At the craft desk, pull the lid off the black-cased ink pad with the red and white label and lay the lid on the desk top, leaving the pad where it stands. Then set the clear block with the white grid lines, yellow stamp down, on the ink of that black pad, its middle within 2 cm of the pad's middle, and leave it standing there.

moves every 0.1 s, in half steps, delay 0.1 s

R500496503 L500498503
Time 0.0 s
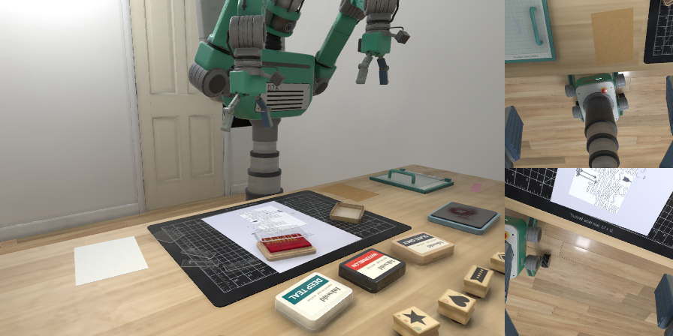C513 R496521445500600500428500431116e501408507 L584494489500600500428500431116e590420572

B501497499
B505491498
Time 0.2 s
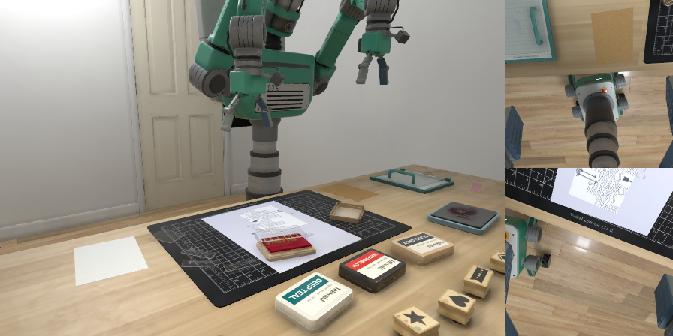C513 R496521445500600500428500431116e501408507 L584494489500600500428500431116e590420571

B510481495
B515471492
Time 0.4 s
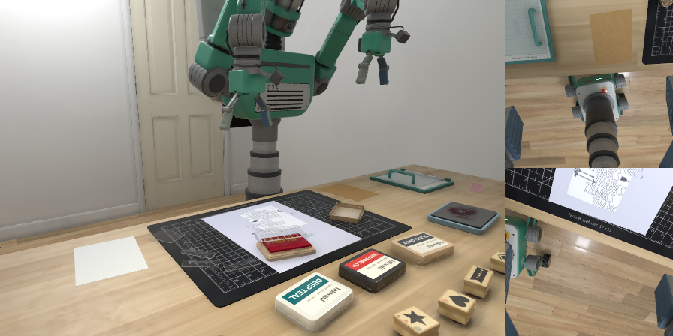C513 R495520443500600500428499431116e499408503 L583494486500600500428500431116e589420567

B519462490
B523454488
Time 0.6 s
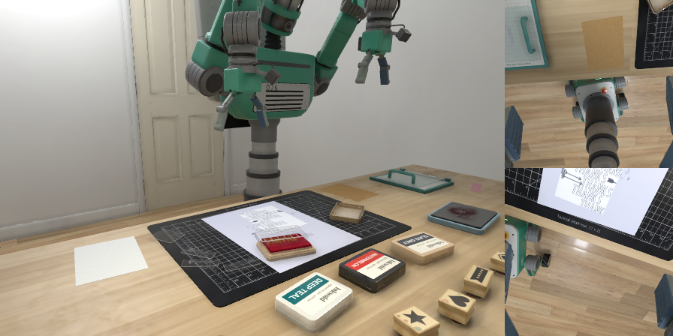C513 R489520432500600500426500432116e495408495 L577494474500600500426500432116e586420558

B527447487
B529443485
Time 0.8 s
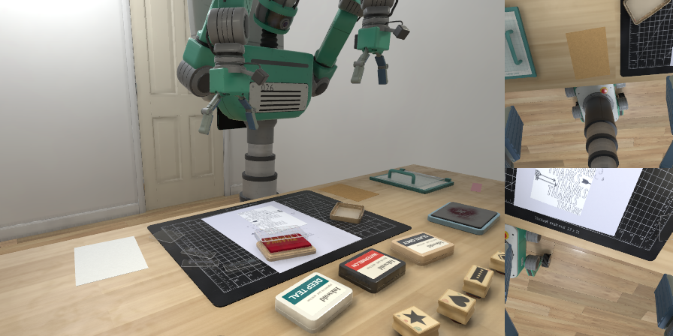C513 R481521420500600500425500434116e489408483 L570494460500600500425500434116e581421545

B531440484
B532438483
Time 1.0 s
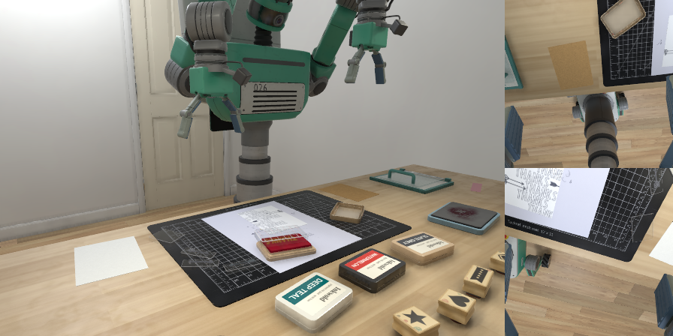C513 R475521410500600500424500435116e482408471 L564494448500600500424500435116e576420530

B533437483
L499496504 B532437483
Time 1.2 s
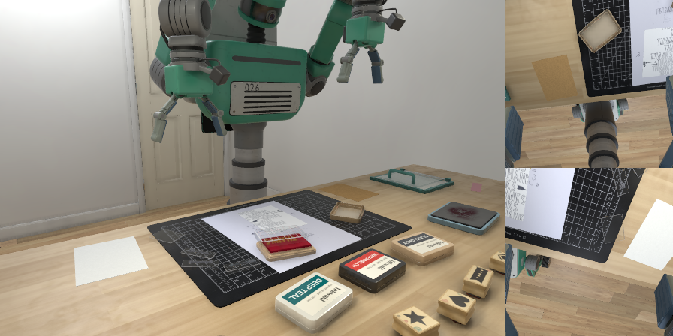C513 R466521397500600500422500437116e475408458 L557494433500600500422500437116e570420515

B530440484
B528444485
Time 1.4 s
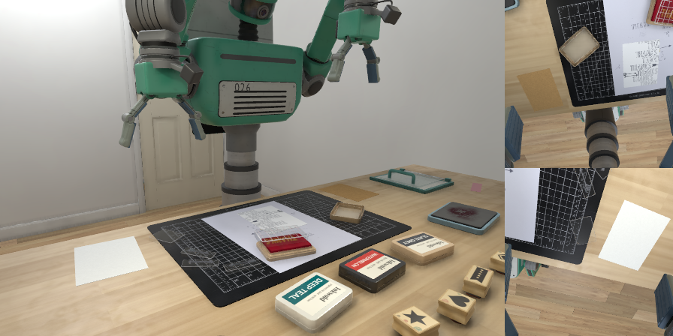C513 R455521382500600500421500439116e468408446 L546494415500600500420500439116e564420500

B525450487
B522458489
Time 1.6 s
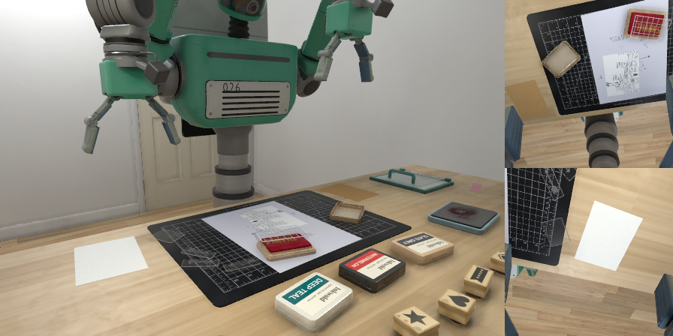C513 R449521374500600501420501440116e461408436 L540494406500600501420501441116e558420488

L507496509 B518466491
B513475493
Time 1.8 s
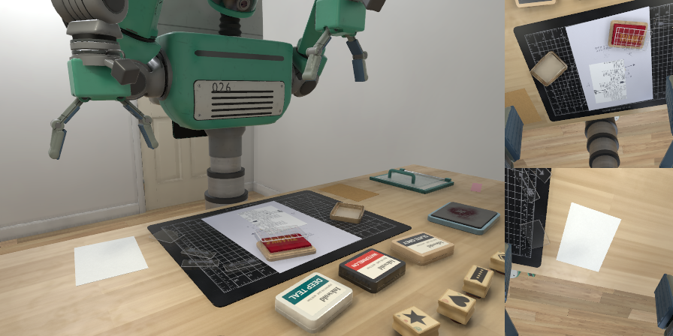C513 R443521367500600501419501442116e457408429 L535494397500600501419501442116e555420480

B508484495
hold
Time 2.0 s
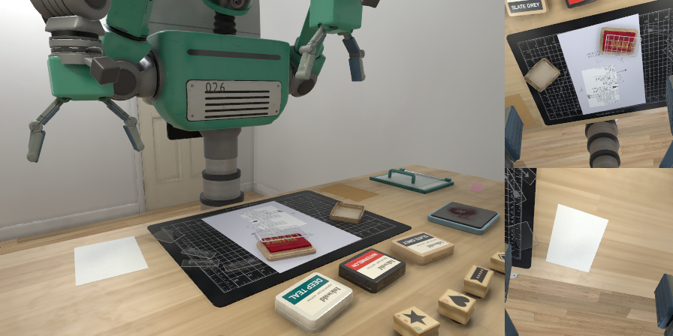C513 R440521363500600501418500442116e455408426 L533494393500600500418501442116e553420476

hold
hold
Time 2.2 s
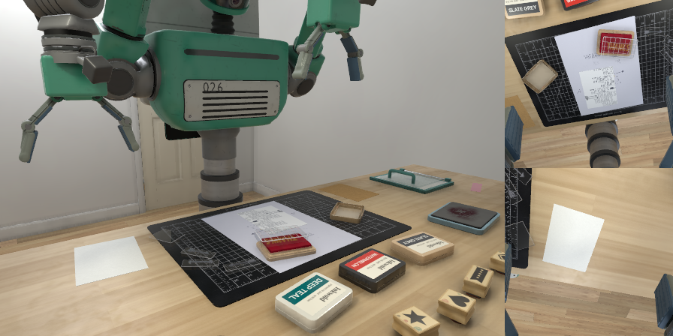C513 R440521363500600500418500442116e455408426 L533494393500600500418500442116e553419475

hold
hold
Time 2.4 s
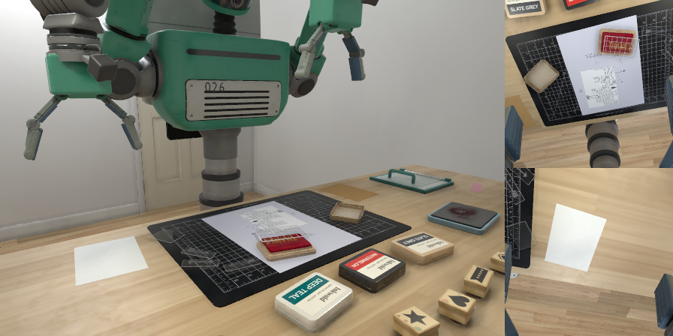C513 R441520364500600500418500442116e455408425 L534494394500600500418500442116e553420475

hold
hold
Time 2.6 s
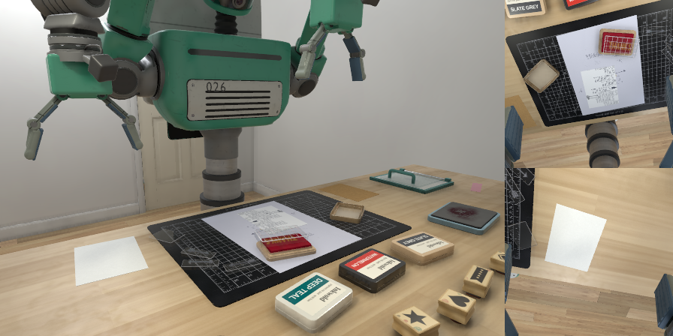C513 R441521364500600500418500442116e454408425 L534494394500600500418500442116e552420475

hold
hold
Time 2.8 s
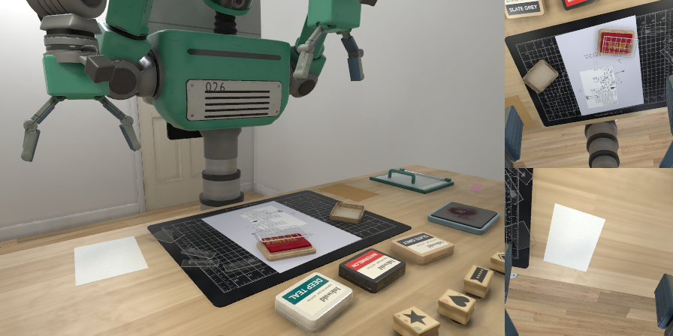C513 R440521363500600500418500442116e454408424 L533494393500600500418500442116e552420474

hold
R543510501498480495467 L512522495493518501467
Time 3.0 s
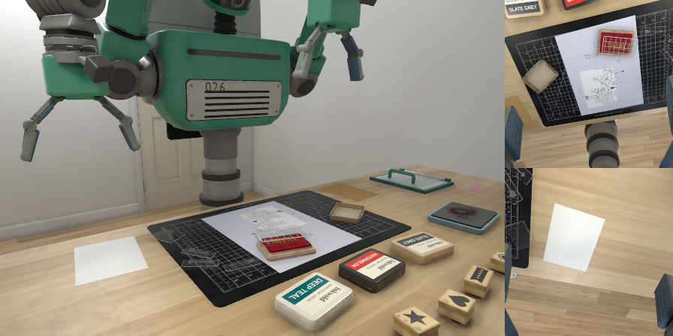C513 R440521363500600500418500442116e454408424 L533494393500600500418500442116e552420475

R587524501499460490500 L522548485487536502500
R613530499497450489500 L531562481485546503500
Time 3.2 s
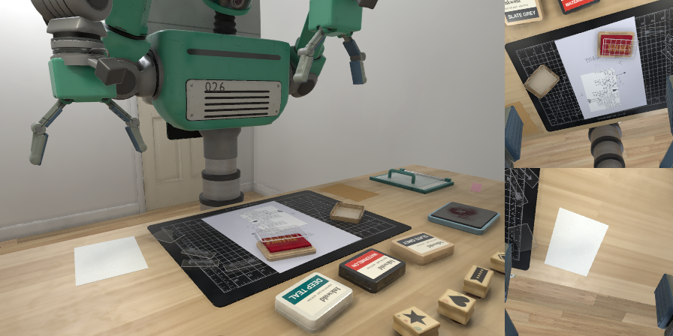C513 R448524363503600500427503432115e453408423 L535499392499600496412498453116e556422474

R616530498497450489500 L531560481483546502500
R612530501498450487500e506520460 L528558483480546503500
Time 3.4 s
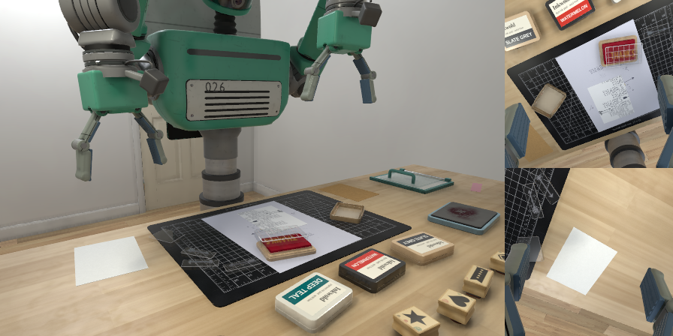C513 R460527363507600500440504420083e454409420 L538506389497600491405495468084e561424473

R612532501499448486500e509524452 L526558482482544504500
R613532499499448486500e511528449 L529558482483544502500
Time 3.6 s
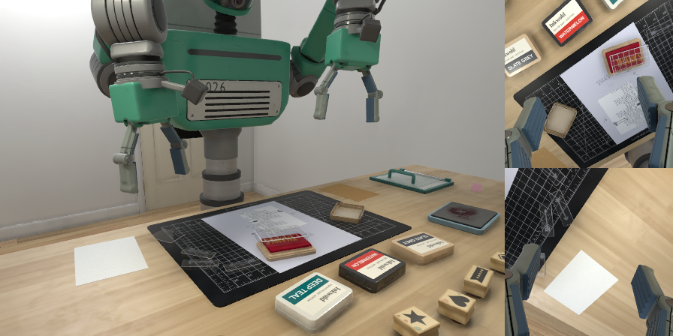C513 R475532363512599502460507408083e455412416 L542513387493599484401491489083e566428472

R616532498497448485500e513534448 L529558482483546502500
R613532499497448485500 L526558482483546502500
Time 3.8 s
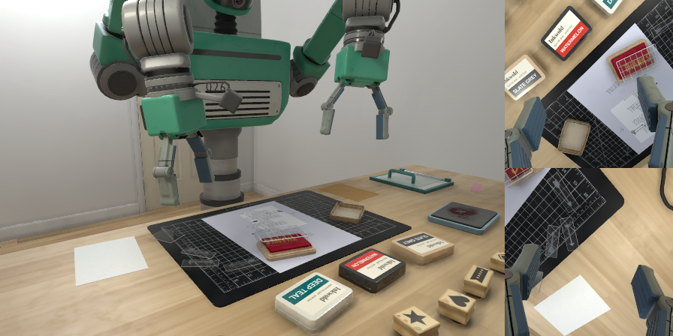C513 R484535362515599504474508404083e457415411 L544518385491598481400491502083e572432471

R612532501497448485500 L525558484483544502500
R612532501498448487500 L528558483483544502500
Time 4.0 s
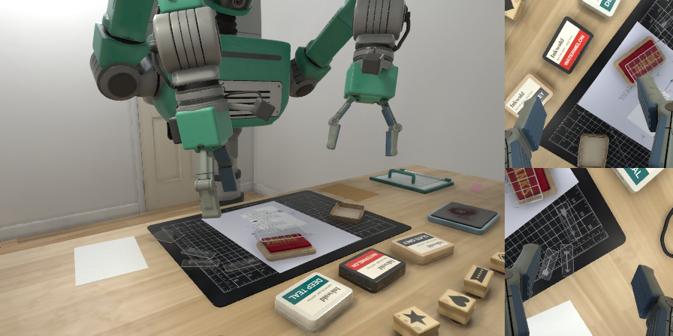C513 R498539362520598507497508400083e459419406 L547526382485596476403491522083e577437470

R614532502498450487500 L529558482482544504500
R615532500499450486500 L529560482482546504500
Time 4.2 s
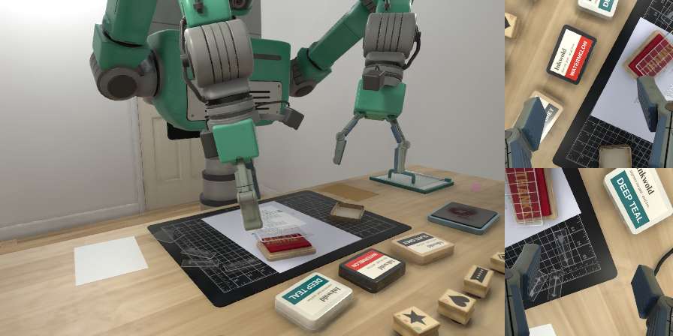C513 R507542362521597509511507401083e462424402 L549531381481595474407491534083e583444469

R613532499497448485500e539568455 L528560483483546502500e557588493
R612532501497448485500e545574461 L528558483483544502500e553594495
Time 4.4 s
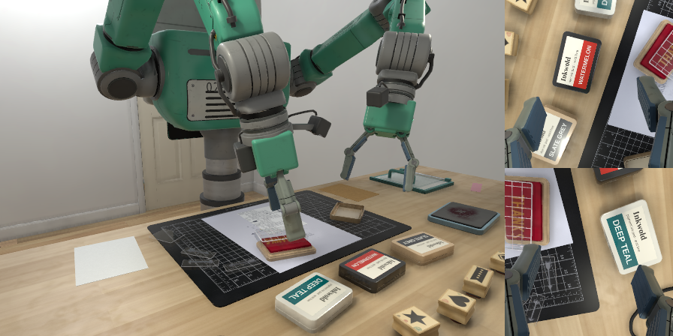C513 R521546361524596514533505406083e466431397 L553539378475593472416493554083e589452468

R612532501496448486500 L528558483482544504500
R605530501498452487500 L526558482482544504500
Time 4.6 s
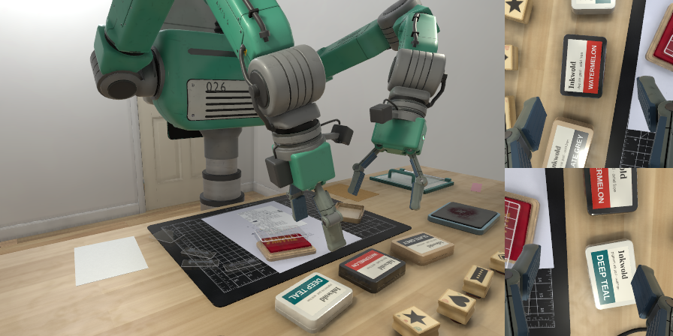C513 R533550361525595518550503414083e470438394 L556546376469590471426496567083e594462468

R591526501498458487500 L523554483483542502500
R555514501498476492500 L515532490488526500500
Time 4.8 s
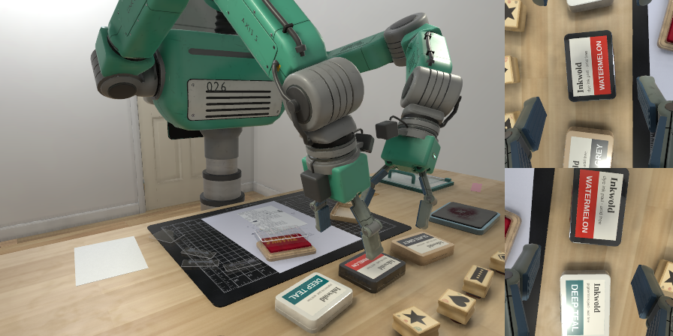C513 R542553361526594521562501421083e474446392 L558551374464588471436499577083e597471468

L505510498496510500500
R498496503499498497500
